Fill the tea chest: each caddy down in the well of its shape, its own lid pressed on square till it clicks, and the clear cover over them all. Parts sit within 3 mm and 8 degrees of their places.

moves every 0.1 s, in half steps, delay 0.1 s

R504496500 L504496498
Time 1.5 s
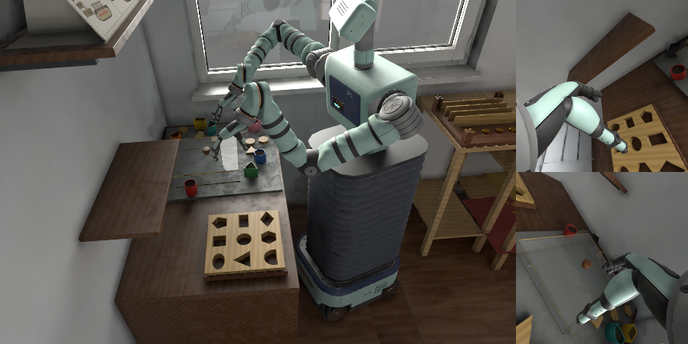C539 R455702585500600500408500461080t513490603i518589604m503589605e516635653 L468670478500600500592500539081t513510603i518411604m503411605e531685480

hold
Ri501500500
Rm501500500
Ri502500500m502500500
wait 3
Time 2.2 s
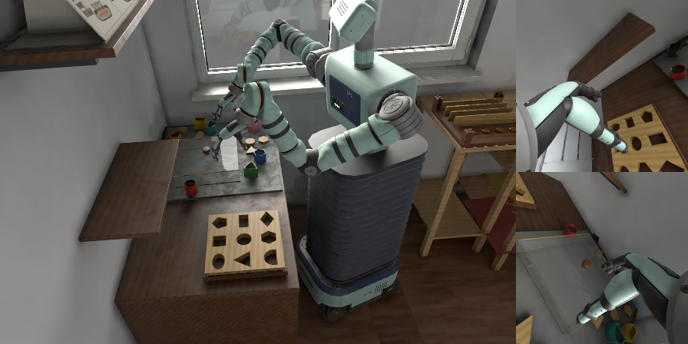C539 R455702585500600500408500461080t513490603i520589604m505589605e516635653 L468669478500600500592500539081t513510603i518411604m503411605e531685480

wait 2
R502502498e496506498 L502504500
R502516498e492506494 L502518498e495520492
R502528498e491500489 L500530498e494534506
R502532498e489492485 L500532498e490538525
R502524500e491486481 L502524500e490532531
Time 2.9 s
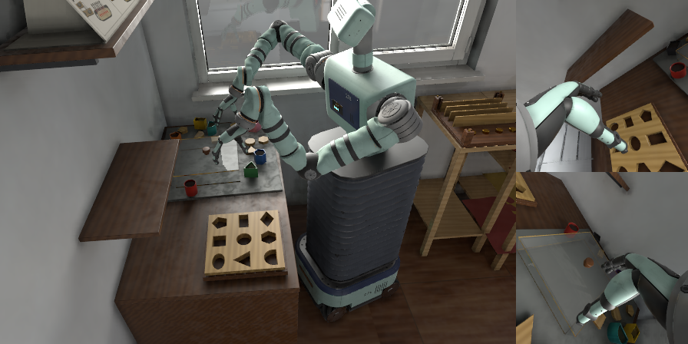C539 R455706585500600500408500462080t513490603i520589604m505589605e515636652 L467674478500600500592500539081t513510603i518411604m503411605e531690480

R504508500e495482486 L506508500e493518522
Le498504508
hold
hold
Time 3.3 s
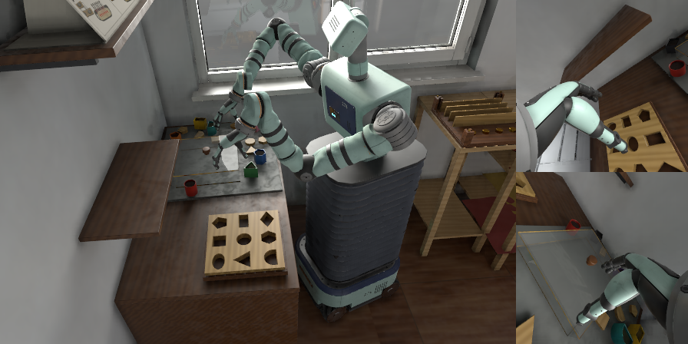C539 R455710585500600500408500462080t513490603i520589604m505589605e514631649 L467677478500600500592500539081t513510603i518411604m503411605e529694486

hold
hold
R491494517500504500500 L511504487502504506500
R480492537500510500500t500502501i500495501m500497500 L524510473503506516500e520538441
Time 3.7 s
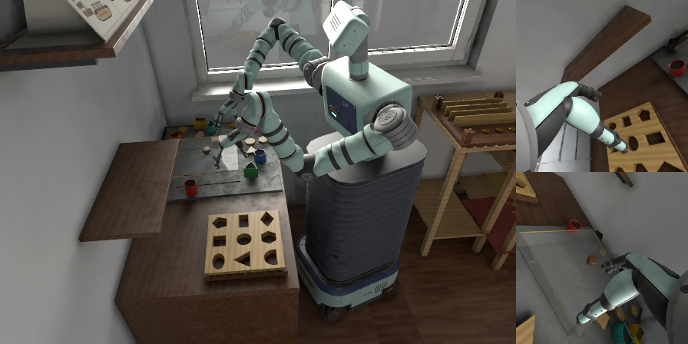C539 R455710585500600500408500461080t513490603i520589604m505589605e514632649 L468677478500600500592500539081t513510603i518411604m503411605e529694485

R469496554500514500500t500504501i500493501m500495500 L539518460505510522500e539556394
R456502569500518502500t500505501m500495500 L549528451506514526500e561560359
R445510585502524502500t500505501m500495500 L555532449508516529500e584554345
R438516596502528500500 L557534451510518529500e605546358
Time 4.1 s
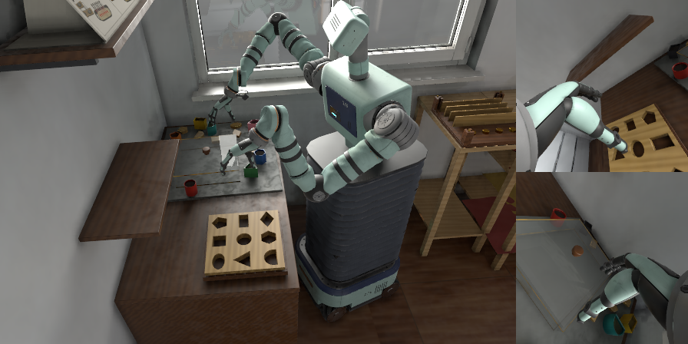C539 R447710597500600499404500471078t513493604i520582605m505585605e515626647 L474682471484599503594514532081t513510603i518411604m503411605e538705465

R436520602502528500500t500503500 L561536454512518529500e622548401
R435524604502528502500t500504501i500497500m500497500 L565536454512518529500
R436528602502528502500t500499499i501500500m500499500 L571536456512518529500
R436532600502528502500t500501500i500498500m500498500e483592511 L577538455514516529500
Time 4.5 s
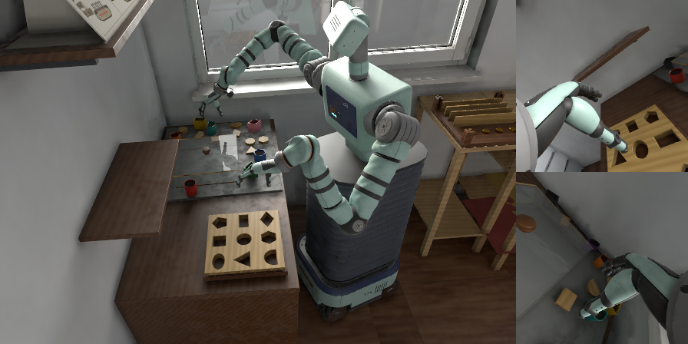C539 R432715619500600500400500492071t513498605i520581605m505582605e514637651 L487690461463592513592533521081t513510603i518411604m503410605e565717443

R438534596502526502500t500499499i500502500m500501500 L581542457516516527500
R440536593502524502500 L587544461519516523500
R449542579502522500500 L590544467519514519500e648512543
R460542562502518500500 L592544474521512517500e635500552
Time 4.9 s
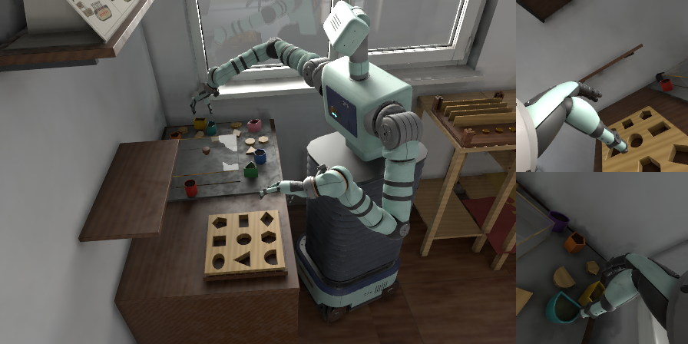C539 R417723640500600499401500511071t513498605i520582605m505581605e510656651 L504699453448581529586549515081t513510603i518411604m503410605e600725446

R476538535502512502500 L593542482521512513500e623488552
R491534513 L595540488523510509500e609478549
R498518504 L597538494524510503500e597472550
L592536500522510499500
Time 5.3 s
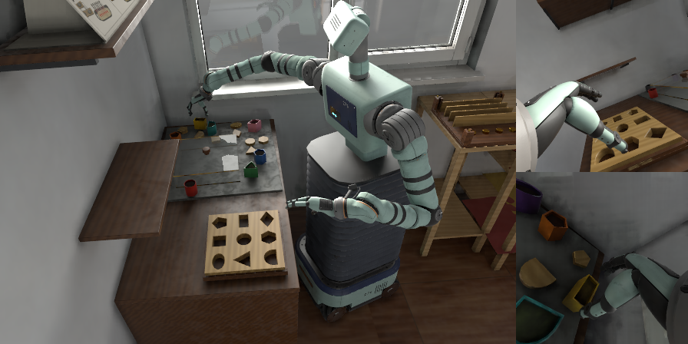C539 R411732649501600499402501520072t513497604i520582605m505582605e505668647 L524708450444569545581556516081t513510603i518411604m503410605e627723458

R502496498 L574528505520508499500
L554520505514504497500
L530508504508502498500
L510502501
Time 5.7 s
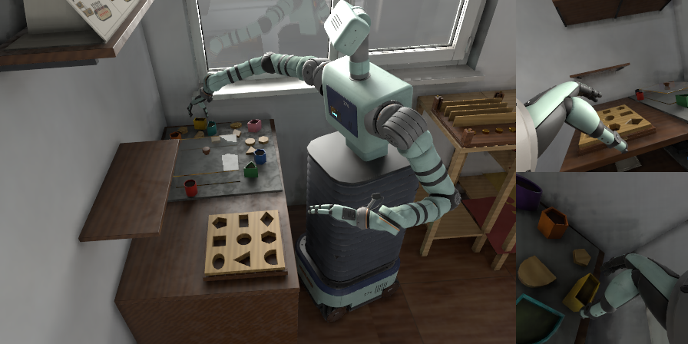C539 R411733650500600500402500520072t513497604i520582605m505582605e504668646 L540714451446563557582553519081t513510603i518411604m503410605e642717467

hold
hold
hold
hold
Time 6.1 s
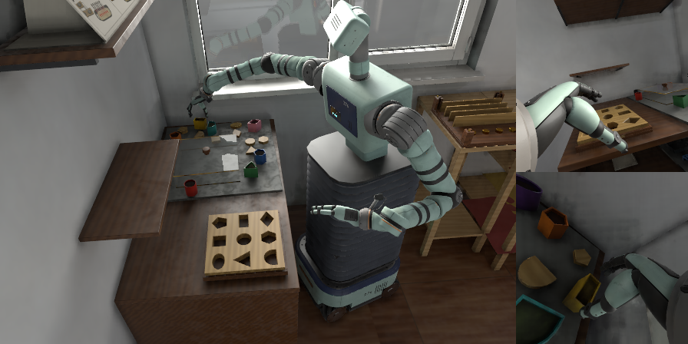C539 R411733649500600500402500520072t513497604i520582605m505582605e504668646 L541714452447562558583553520081t513510603i518411604m503410605e643716468

R504494500 L504498498
R504492500 L506498498
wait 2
R502496498
R502502498
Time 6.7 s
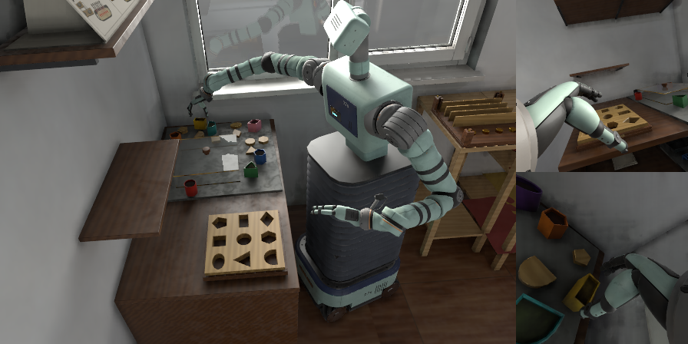C539 R411733650500600500402500520072t513497604i520582605m505582605e505668647 L541714452447562558583553520081t513510603i518411604m503410605e643716468

R502512496
R500518496500498500500
R500522498
R502520498
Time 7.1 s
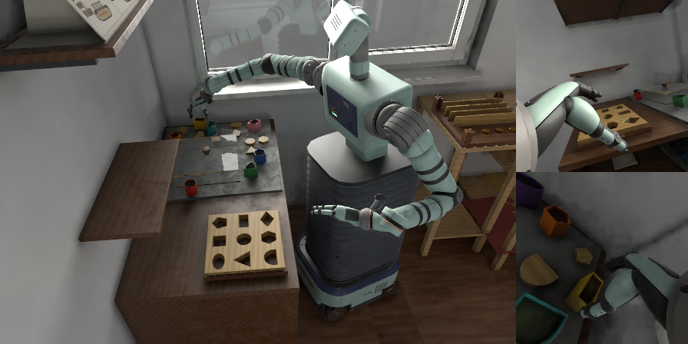C539 R411736649500600500402500520072t513497604i520582605m505582605e504670646 L541714452447562558583553520081t513510603i518411604m503410605e643716468

R502516498t500504500i500497500m500497500
R502510500t500509500i500492500m500492500
R502504500t500513500i500488500m500488500
Rt500512500i500489500m500488500
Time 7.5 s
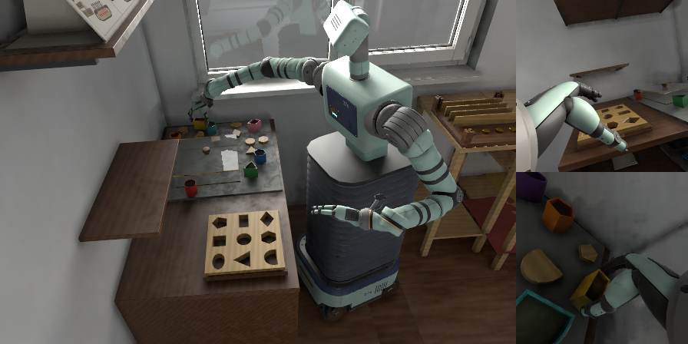C539 R411740649500600500402500520065t513501604i520579605m505578605e503673644 L541714452447562558583553520081t513510603i518411604m503410605e643716468

Rt500505500i500496500m500499500
R504496498t500509500m500497499
Rt501519499i499493500m500493499
Rt502527496i499488499m500488498
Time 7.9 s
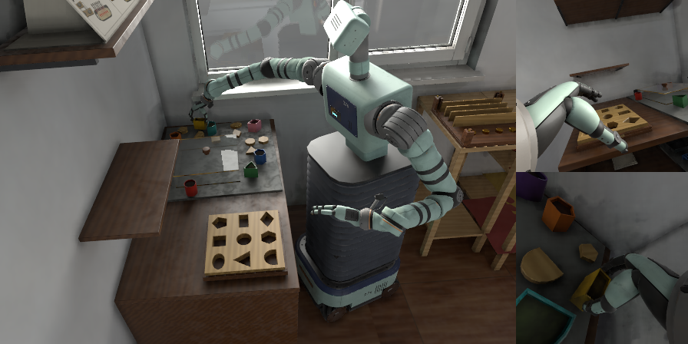C539 R411740649500600500402500519055t513506604i520573605m505573605e504673644 L541714452447562558583553520081t513510603i518411604m503410605e643716468

R502492498
R504476496500498500500i499487499m500486498
R507454490500496500500
R512432475500492500500
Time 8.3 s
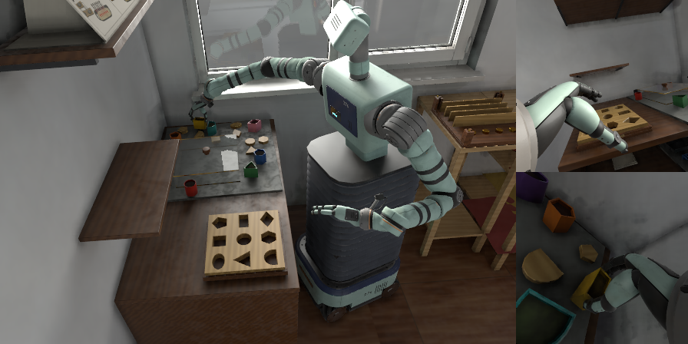C539 R411739649500600500402500519052t513508605i520573605m506573605e504672645 L541714452447562558583553520081t513510603i518411604m503410605e643716468

R519420455500486500500
R528426428500478500500
R534438404500472500500
R539454388498468500500
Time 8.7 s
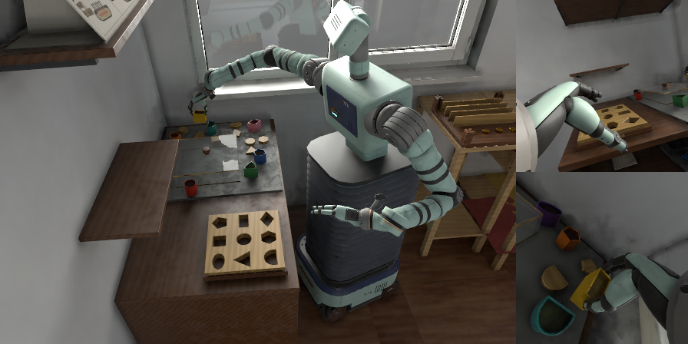C539 R415724639500600501400500508052t513508605i520573605m506573605e508660650 L541714452447562558583553520081t513510603i518411604m503410605e643716468

R541464382498464500500
R541468382498464498500
R541470380498464498500
R543472380498464500500
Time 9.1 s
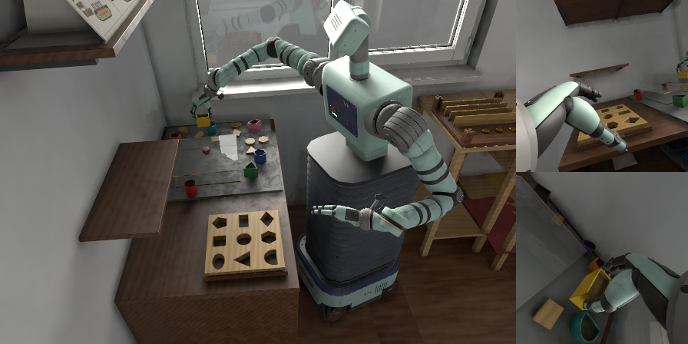C539 R423716614500600501401500483052t513508605i520573605m506573605e509652651 L541714452447562558583553520081t513510603i518411604m503410605e643716468

R543472380498464500500
R541474380498462498500
R541478380498462498500
R542484378498464500500
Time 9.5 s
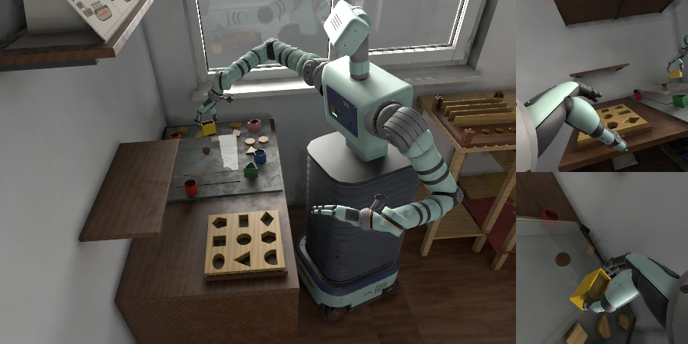C539 R433711588500600501410500457052t513508605i520573605m506573605e506655649 L541714452447562558583553520081t513510603i518411604m503410605e643716468

R542492378498464500500
R544500378498462500500
R544504378498464500500
R541506380500464500500
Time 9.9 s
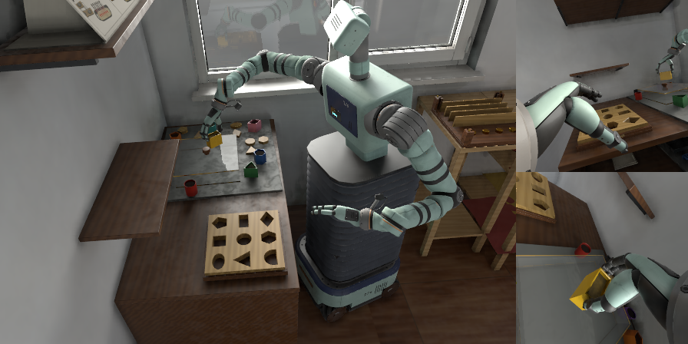C539 R442710561500600500425500433052t513508605i520573605m506573605e497665640 L541714452447562558583553520081t513510603i518411604m503410605e643716468

R541506382500464500500
R543508382498464500500
R543508382498464500500 L502496500
R541510382498464500500
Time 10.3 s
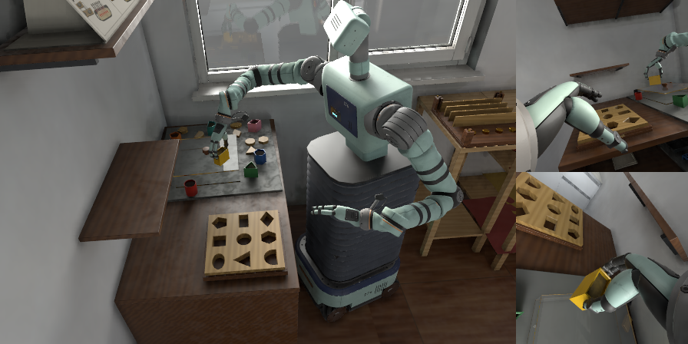C539 R451712535500600501447501415052t513508605i520573605m506573605e486675624 L541714451447562558583553520081t513510603i518411604m503410605e643716468

R541512382498464500500e472538400
R543512382498464500500e478534394
R541512384498466500500
R541514384498466500500
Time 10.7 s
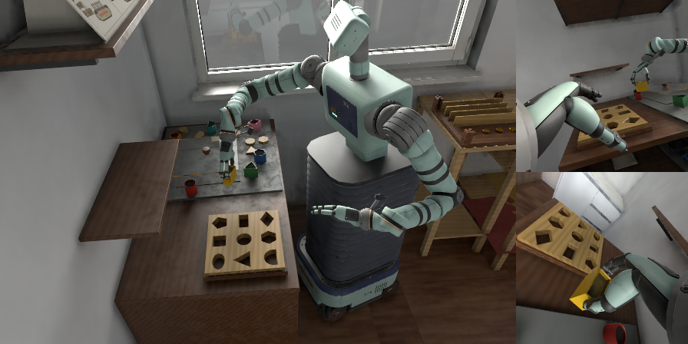C539 R461716508500600501472501404052t513508605i520573605m506573605e480683602 L541714451447562558583553520081t513510603i518411604m503410605e643716468

R539516388498466502500
R534518404498470502500
R529522422498476500500
R517526453498486500500
